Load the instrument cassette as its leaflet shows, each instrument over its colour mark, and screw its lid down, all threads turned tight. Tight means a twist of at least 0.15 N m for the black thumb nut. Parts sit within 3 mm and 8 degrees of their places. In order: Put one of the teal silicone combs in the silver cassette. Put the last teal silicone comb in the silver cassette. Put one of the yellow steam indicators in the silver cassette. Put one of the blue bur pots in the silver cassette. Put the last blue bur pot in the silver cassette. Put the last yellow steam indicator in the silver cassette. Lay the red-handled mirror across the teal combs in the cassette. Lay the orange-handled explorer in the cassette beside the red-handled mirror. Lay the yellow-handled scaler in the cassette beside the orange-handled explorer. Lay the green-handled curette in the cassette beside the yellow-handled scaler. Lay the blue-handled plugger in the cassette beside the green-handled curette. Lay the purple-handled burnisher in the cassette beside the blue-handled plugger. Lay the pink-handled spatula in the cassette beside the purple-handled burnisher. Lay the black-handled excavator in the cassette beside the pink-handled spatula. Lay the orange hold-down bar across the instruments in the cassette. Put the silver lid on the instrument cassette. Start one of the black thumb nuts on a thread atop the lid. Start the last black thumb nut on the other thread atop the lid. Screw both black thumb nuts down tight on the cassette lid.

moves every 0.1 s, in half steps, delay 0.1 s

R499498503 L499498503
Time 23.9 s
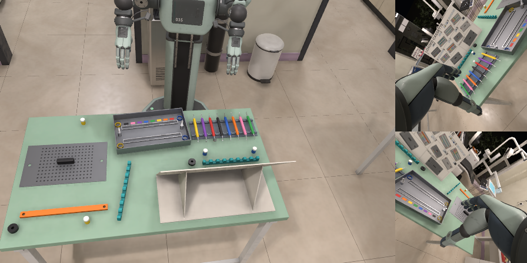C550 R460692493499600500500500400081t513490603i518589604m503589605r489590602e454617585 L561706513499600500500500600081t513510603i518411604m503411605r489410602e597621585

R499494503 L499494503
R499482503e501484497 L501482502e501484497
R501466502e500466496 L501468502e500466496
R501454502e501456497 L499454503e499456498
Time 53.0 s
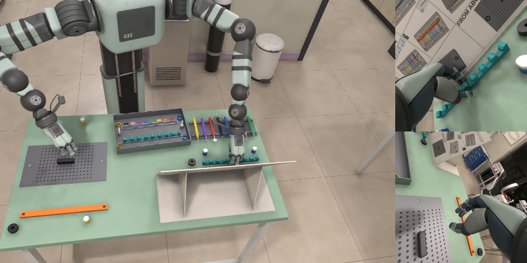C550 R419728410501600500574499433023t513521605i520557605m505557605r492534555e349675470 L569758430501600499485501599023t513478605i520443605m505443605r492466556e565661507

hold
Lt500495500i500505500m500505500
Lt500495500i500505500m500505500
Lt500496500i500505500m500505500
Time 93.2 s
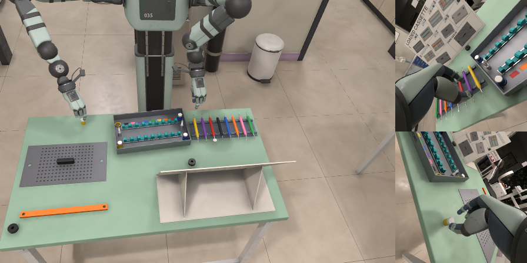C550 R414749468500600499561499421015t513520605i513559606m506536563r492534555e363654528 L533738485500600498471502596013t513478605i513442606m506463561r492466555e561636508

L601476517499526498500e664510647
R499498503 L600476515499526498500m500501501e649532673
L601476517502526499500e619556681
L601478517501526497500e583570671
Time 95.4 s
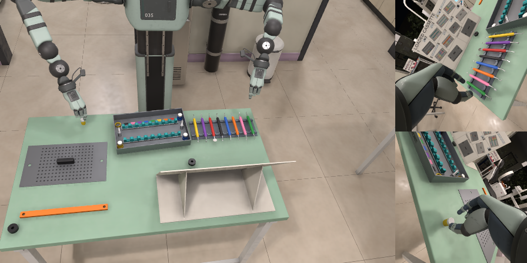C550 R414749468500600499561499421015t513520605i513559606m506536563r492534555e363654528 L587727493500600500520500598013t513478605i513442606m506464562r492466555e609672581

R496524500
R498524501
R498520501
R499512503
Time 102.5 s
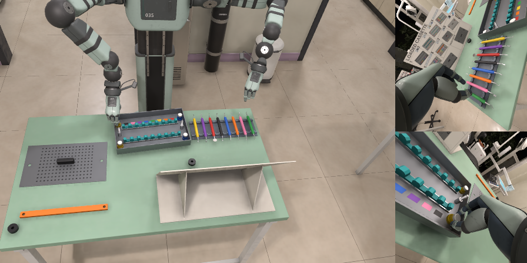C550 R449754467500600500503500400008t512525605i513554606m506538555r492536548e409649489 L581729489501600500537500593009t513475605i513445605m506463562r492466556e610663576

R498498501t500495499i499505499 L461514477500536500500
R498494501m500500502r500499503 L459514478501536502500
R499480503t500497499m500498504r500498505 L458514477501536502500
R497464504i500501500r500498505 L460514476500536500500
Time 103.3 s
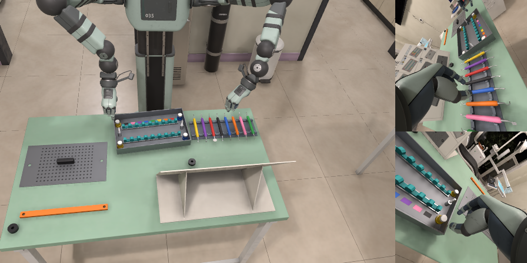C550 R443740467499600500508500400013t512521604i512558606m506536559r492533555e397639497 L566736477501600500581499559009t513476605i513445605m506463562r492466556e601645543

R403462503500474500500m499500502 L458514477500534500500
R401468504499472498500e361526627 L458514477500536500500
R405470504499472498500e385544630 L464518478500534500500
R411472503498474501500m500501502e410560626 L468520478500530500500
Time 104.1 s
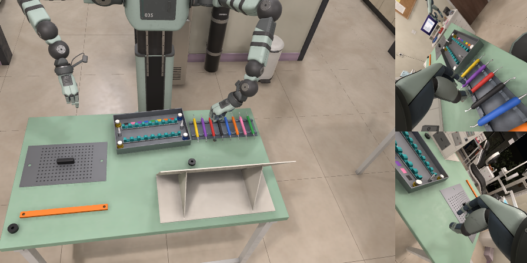C550 R411730468500600499539499408013t512521604i512558606m505537562r492533555e359657540 L553744469501600500598499522009t513476605i513445605m506463562r492466556e589648523

R458486506501488502500e502576530 L490526494500510500500
R460486505501490502500e499524521 L494530497500506500500
R473492505501494502500 L498524501
L501512502
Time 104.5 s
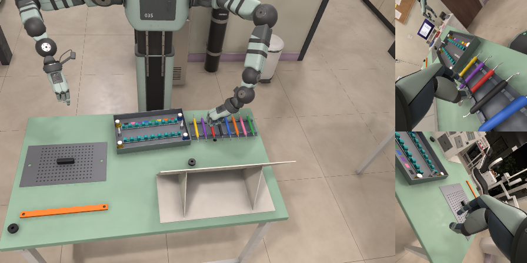C550 R403727468500600499546499411013t512521604i512558606m505537562r492533555e358676548 L551750467501600500599499516009t513476605i513445605m506463562r492466556e586652519

hold
hold
hold
hold
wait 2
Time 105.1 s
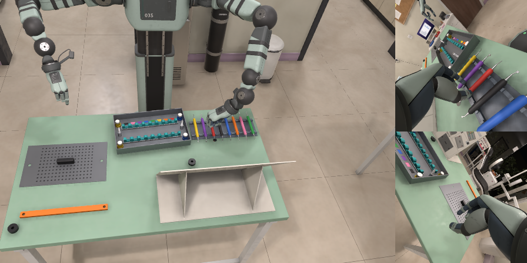C550 R402727468500600499546499411013t512521604i512558606m505537562r492533555e358676549 L551751467501600499599499516009t513476605i513445605m506463562r492466556e585653519

R502496504
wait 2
R502498504
hold
L501504502500502500500
L501514502
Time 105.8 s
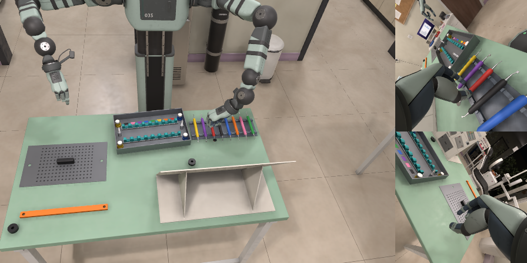C550 R403727468500600499546499411013t512521604i512558606m505537562r492533555e358676548 L551751467501600499599499516009t513476605i513445605m506463562r492466556e585653519

L501522502
L501524502501500502500
L501520502
L502516504500500500500
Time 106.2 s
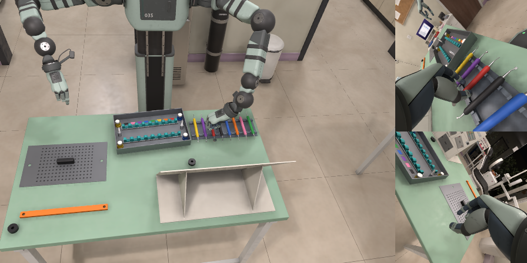C550 R403727468500600499546499411013t512521604i512558606m505537562r492533555e358676548 L551756467500600500599500515009t513476605i513445605m506463562r492466556e584658517

L501508502
hold
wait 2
Lt500496500i500503500
Lt500494500i500505500
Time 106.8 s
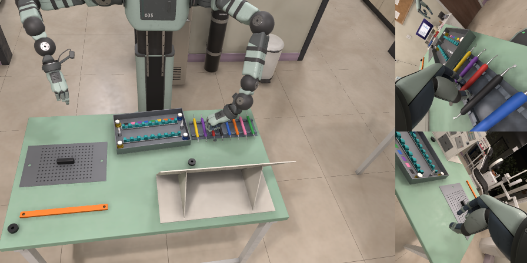C550 R403727468500600499546499411013t512521604i512558606m505537562r492533555e358676548 L551757467500600500599500515009t513476605i513446605m506463562r492466556e584658517

Lt500494500i500505500
Lt500494500i501506500
Lt500497500i501503500
Lt500495498i501505498m500501499r500500499
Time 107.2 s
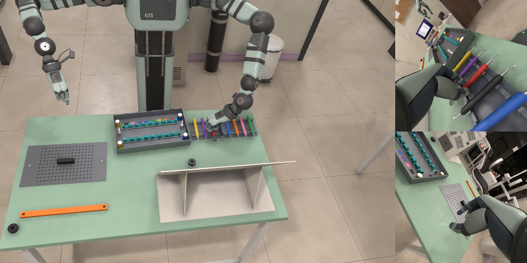C550 R403727468500600499546499411013t512521604i512558606m505537562r492533555e358676548 L551757467501600500599499515002t513471605i513450606m506463562r492466556e584658517

Lt501492497i501508497m500500497r500500497
hold
L502492504t501491497i501509497m500500497
L502472504m500500497r500500498
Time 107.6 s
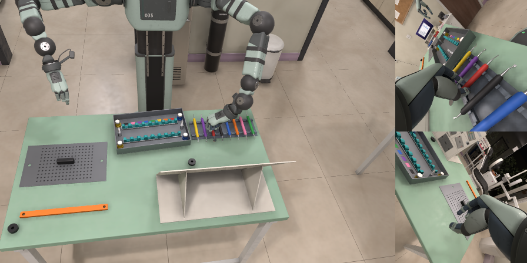C550 R403727468500600499546499411013t512521604i512558606m505537562r492533555e358676548 L551757467500600500599499515001t513470605i513450605m506463560r492466553e584658517

L499448503r500500498
L496426502m500500497r500500498
L488418502
L468422499500498500500m500500497r500500498
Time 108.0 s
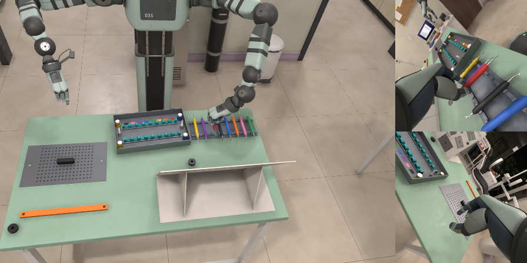C550 R403727468500600499546499411013t512521604i512558606m505537562r492533555e358676548 L550743467500600500599500515001t513470604i513450605m506463556r492466551e586648520

L442440497500496500500
L418466493500494500500e478486484
L401488493500494500500r500499499e470502473
L394498492500494500500
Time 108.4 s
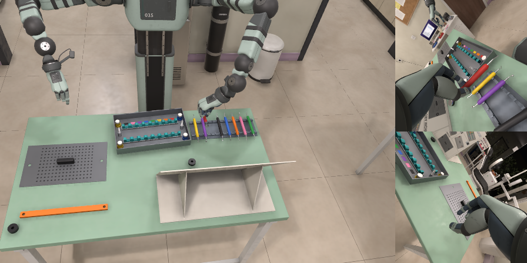C550 R403727469500600499546499411013t512521604i512558606m505537562r492533555e358676548 L536734465500600500598500518001t513470604i513450605m506463554r492466549e583643519

L399506492500494500500
L411522494498494501500
L432540495498496501500
L458560497
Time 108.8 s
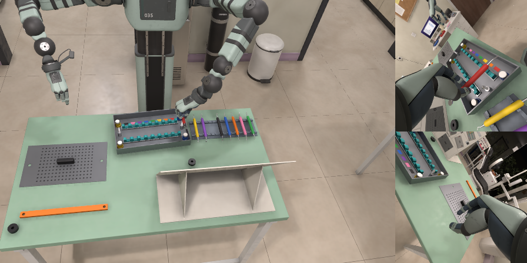C550 R403727468500600499546499411013t512521604i512558606m505537562r492533555e358676548 L516738463501600500598499522001t513470604i513450605m506463554r492465549e574645512

L480566501501498502500
L495554503
L501534502
L501516502
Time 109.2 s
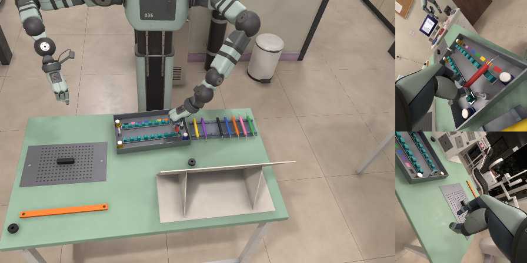C550 R403727468500600499546499411013t512521604i512558606m505537562r492533555e358676548 L512751462501600500597499523001t513470604i513450605m506463554r492465549e568655507

L500506504
L502502504498500501500
hold
hold
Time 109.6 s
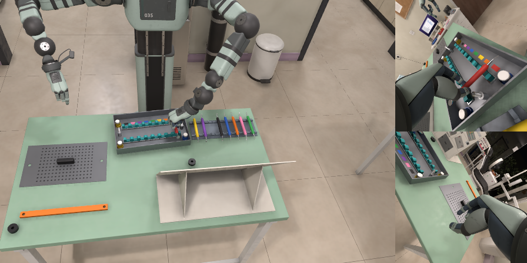C550 R403727468500600499546499411013t512521604i512558606m505537562r492533555e358676549 L511752463500600500597500523001t513470604i513450605m506463554r492465549e568656506

L501498502
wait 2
L501500502
L503504501502498499500
L503510501504498500500
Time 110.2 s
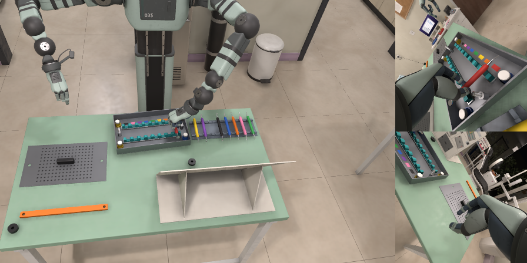C550 R403727468500600499546499411013t512521604i512558606m505537562r492533555e358676548 L511752462500600500597500523001t513470604i513450605m506463554r492465549e568656506

L503510501
L501510502503500501500
L503510501
L501510502
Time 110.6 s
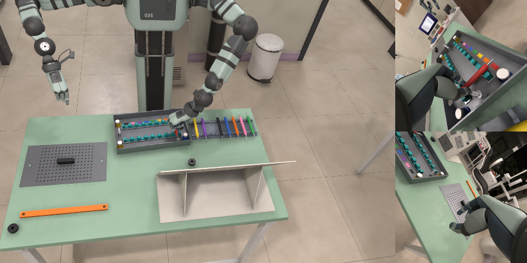C550 R403727468500600499546499411013t512521604i512558606m505537562r492533555e358676548 L512755462500600502597499524001t513470604i513450605m506463554r492465549e567658506

L502506504
hold
hold
hold
hold
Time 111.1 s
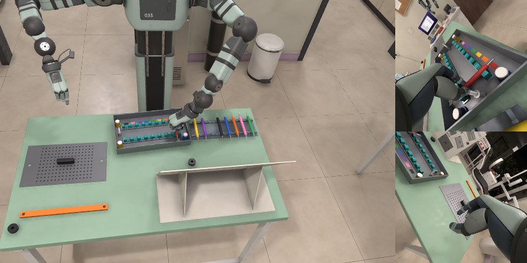C550 R403727468500600499546499411013t512521604i512558606m505537562r492533555e358676548 L512756462500600502597499524001t513470604i513450605m506463554r492465549e567659506

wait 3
Lt501495499i501505499
Lt500499500i500501500
Lt500501500i500499500
hold
Lt500501500i500499500
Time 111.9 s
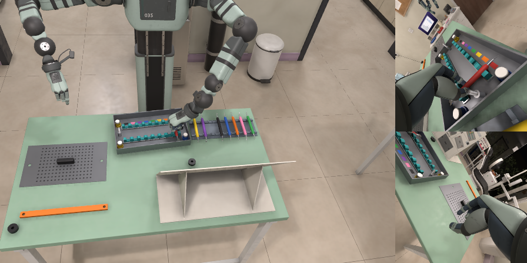C550 R403727468500600499546499411013t512521604i512558606m505537562r492533555e358676548 L512756462500600502597499524002t513471605i513449606m506463554r492465549e567659506

Lt500501500
Lt500503500i499498500
Lt500502500
Lt500502500m500500501r500500501
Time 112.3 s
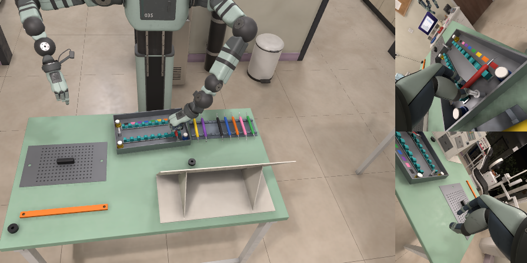C550 R403727468500600499546499411013t512521604i512558606m505537562r492533555e358676548 L512756462500600502597499524005t513472605i513448606m506463554r492465549e567659506

Lm500501504r500501503
Lm500500504r500501504
Lr500501504
L504492503m500500502r500500504
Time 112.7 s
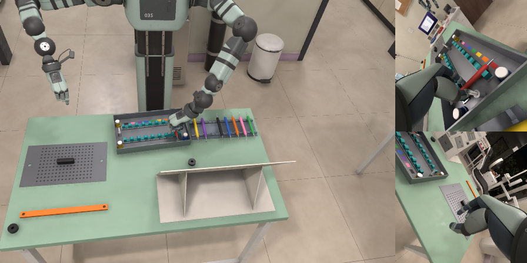C550 R403727468500600499546499411013t512521604i512558606m505537562r492533555e358676548 L512756462500600502597499524007t513474605i513446606m506463558r492466552e567659506

L504474503e513490507
L509454500m499500502e516476510
L524438494499500498500
L547438487500502496500m500500502
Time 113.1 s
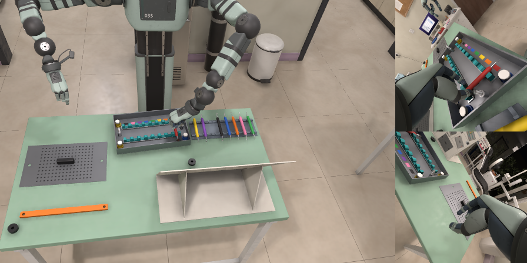C550 R403727468500600499546499411013t512521604i512558606m505537562r492533555e358676548 L514747461501600502597499524007t513474605i513446606m505463560r492466555e570653508

L574458477501502493500m500500502
L593478472502504490500
L603492478502504490500
L607498489502504490500m500500501
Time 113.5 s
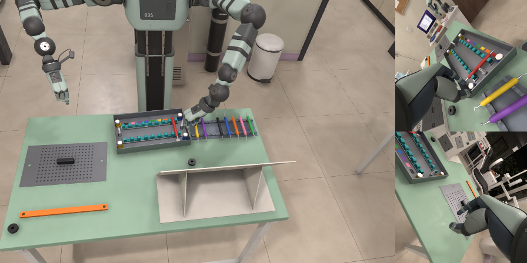C550 R403727468500600499546499411013t512521604i512558606m505537562r492533555e358676548 L529741457506600503597494522007t513474605i513446606m505464562r492466555e572649510

L608500504501504488500
L605500520501504488500
L603498534501504488500
L599500547501504488500
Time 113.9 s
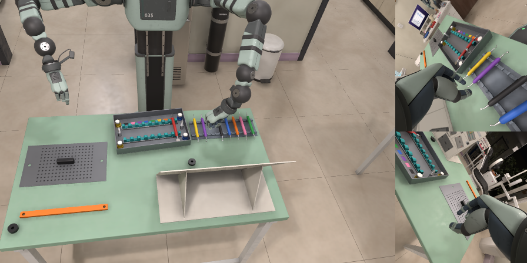C550 R403727468500600499546499411013t512521604i512558606m505537562r492533555e358676549 L552741458514599503597486519007t513474605i513446606m505464562r492466555e577646513

L592500560501504488500e537482537
L583508563502504490500e535486536
L569522559502504490500e527500526
L550534544e518512513
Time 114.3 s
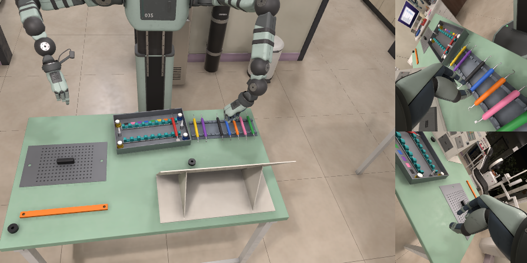C550 R403727469500600499546499411013t512521604i512558606m505537562r492533555e358676549 L571743471521598503596479516007t513474605i513446606m505464562r492466555e585642521

L527540526e509524500
L512534510
L502520504
L498506501499500498500
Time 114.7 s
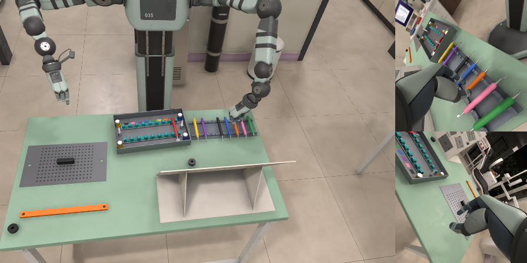C550 R403727468500600499546499411013t512521604i512558606m505537562r492533555e358676548 L577750475523597504596477515007t513474605i513446606m505464562r492466555e588646523

hold
L501500502
hold
hold
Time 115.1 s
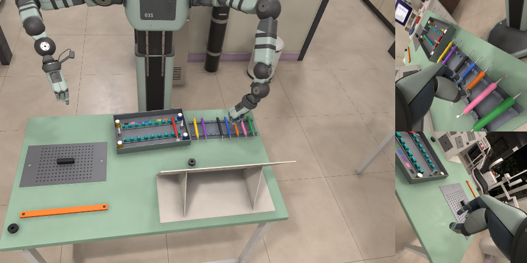C550 R403727469500600499546499411013t512521604i512558606m505537562r492533555e358676548 L576751475524597503596476516007t513474605i513446606m505464562r492466555e587646522

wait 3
L499498503
hold
L499500503
hold
hold
Li500501500
L499502503t500502500i500499500
L499506503
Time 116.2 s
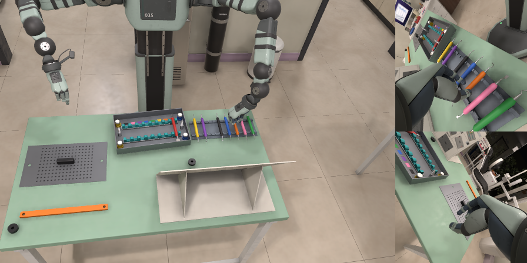C550 R403727468500600499546499411013t512521604i512558606m505537562r492533555e358676548 L576751475524597503596476516007t513474605i513446606m505464562r492466555e587646522

L499510503502502499500
L500510500
L500510500
L499512503
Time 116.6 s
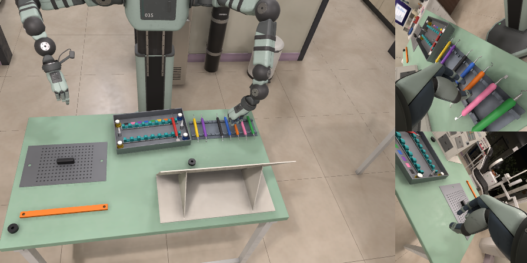C550 R403727468500600499546499411013t512521604i512558606m505537562r492533555e358676548 L576753475524597504596475514009t512476605i513446606m505464562r492466555e586648521

L499512503
L501510502
L501508502
L501508502
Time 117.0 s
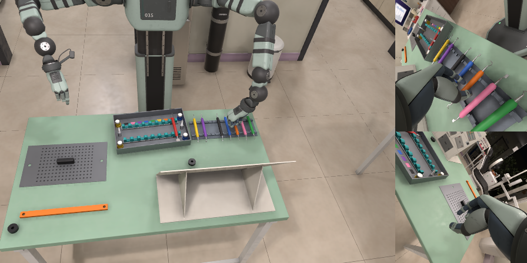C550 R403727468500600499546499411013t512521604i512558606m505537562r492533555e358676548 L576756475524597504596475514009t512476605i513446606m505464562r492466555e586650520

L499506503
L499502503
hold
hold
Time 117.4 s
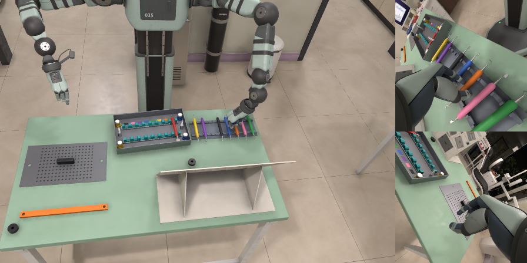C550 R403727468500600499546499411013t512521604i512558606m505537562r492533555e358676548 L576757475524597504596475514009t512476605i513446606m505464562r492466555e586651520

Lt500496500i500504500
Lt500494500i501507500
Lt500494500i501507500
Lt500494500i501508500
Lt501497499i501505498
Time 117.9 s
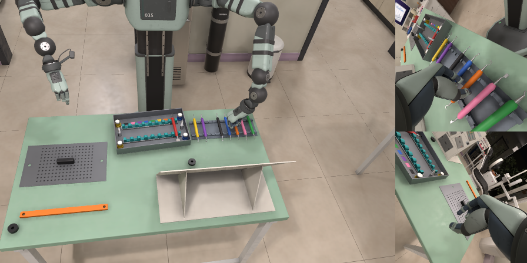C550 R403727468500600499546499411013t512521604i512558606m505537562r492533555e358676548 L576757475524597504596475514003t512472605i513451607m505464562r492466555e586651520

Lt501492497i501509496m500500498r500500498
L501494502m500500497
L501476502t500489497i501509498r500500498
L497456499t500490497m500500497r500500498
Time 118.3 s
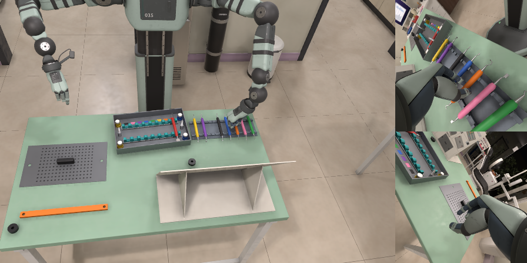C550 R403727468500600499546499411013t512521604i512558606m505537562r492533555e358676548 L576756475524597504596475514002t513472605i513452605m505463560r492466554e586650520

L486440491m500500497r500500498
L470438482500498500500
L446452465t502491498i502510497m500500497r500500498
L428470452500498500500
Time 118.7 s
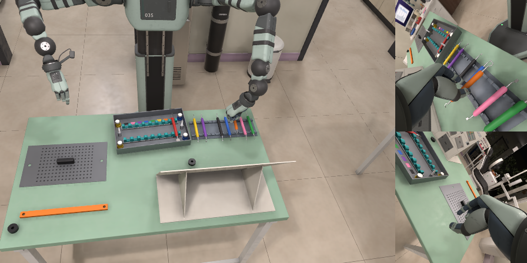C550 R403727469500600499546499411013t512521604i512558606m505537562r492533555e358676548 L571744472524597504596476515001t512471605i513452607m505463557r492466552e585642521

L416486447500498500500
L410496452500496500500i501510496m500499498r500499498e454518459
L404500462
L402498472498496501500
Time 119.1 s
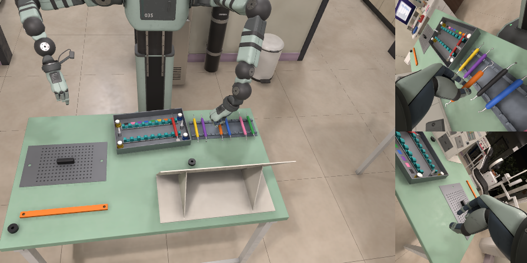C550 R403727468500600499546499411013t512521604i512558606m505537562r492533555e358676548 L553742460524597505595475517002t512471605i513452606m505463555r492465550e576643514

L400498485
L396498496499496503500
L395498507
L398498517500496500500
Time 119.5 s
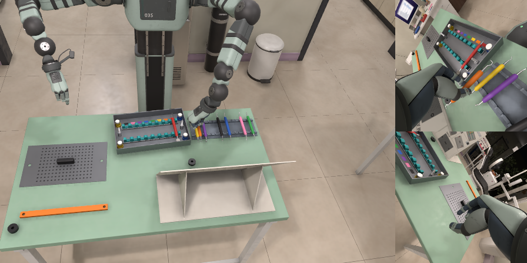C550 R403727468500600499546499411013t512521604i512558606m505537562r492533555e358676549 L530742457523597505595476520002t512472605i513452606m505462554r492465549e566644507

L401502527e460504485
L408508532498498501500
L423520529498498501500
L440532524
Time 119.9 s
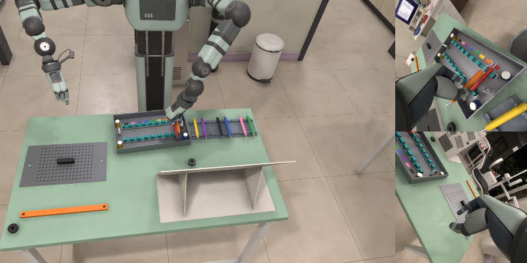C550 R403727468500600499546499411013t512521604i512558606m505537562r492533555e358676548 L508744463524597505595476522002t513472605i513452606m505462554r492465549e555645503

L467538515501498502500
L488532506
L501520502
L504508503
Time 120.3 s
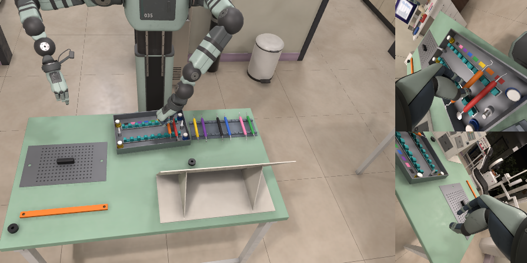C550 R403727468500600499546499411013t512521604i512558606m505537562r492533555e358676548 L503751464523597506594476523002t513472605i513452606m505462554r492465549e551650501

Li501508497
L502500504
hold
hold
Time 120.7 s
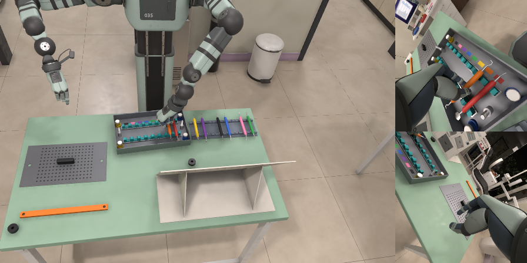C550 R403727468500600499546499411013t512521604i512558606m505537562r492533555e358676548 L503751464523597506594476523002t513472605i513452606m505462554r492465549e551650501

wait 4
L504498503
hold
hold
L501498502
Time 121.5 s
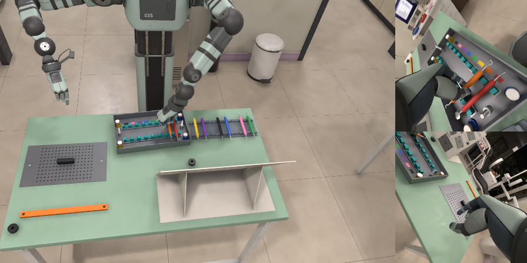C550 R403727468500600499546499411013t512521604i512558606m505537562r492533555e358676548 L503751464523597506594476523002t513472605i513452606m505462554r492465549e552650501

L501500502
L499504503
L500508504
L502510504500498500500
L501510502
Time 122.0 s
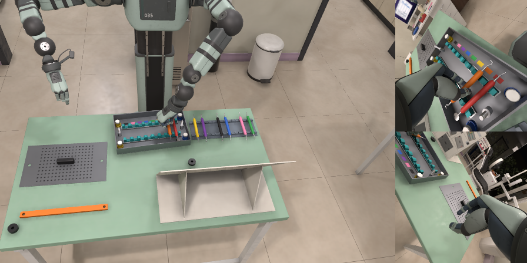C550 R403727468500600499546499411013t512521604i512558606m505537562r492533555e358676548 L503753464523597506594476523002t513472605i513452606m505462554r492465549e551651501

L501510502
L501510502
L502510504
L502508504
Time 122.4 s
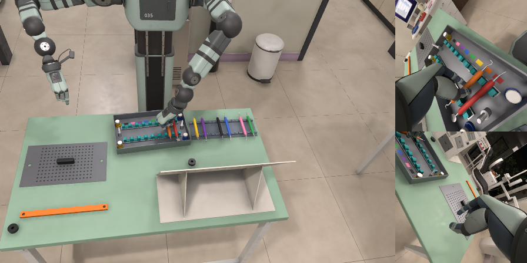C550 R403727468500600499546499411013t512521604i512558606m505537562r492533555e358676548 L503755464523597506594476523002t513472605i513452606m505462554r492465549e551653501

hold
hold
hold
Lt501495499i501505499
Lt500499500i500501500
